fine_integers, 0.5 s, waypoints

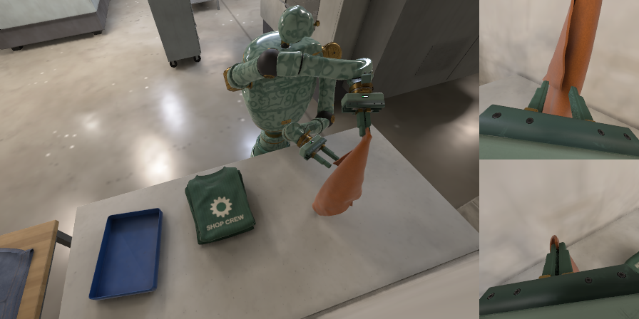R 618 4 1333, 85 -35 -40, -38 -92 0, 3. L 559 -10 1116, 93 37 -5, 37 -93 0, 39. Base. Camera 971 -475 1853, -60 13 -79, 31 95 -7
61797,387,133259,24197,-4817,15813,289,55905,-1036,111555,-20677,-3975,-19587,3911,0,0,0

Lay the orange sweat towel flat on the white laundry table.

61787,385,133274,24182,-4833,15813,336,57532,-302,111642,-20689,-3955,-19598,3911,1,-1,0
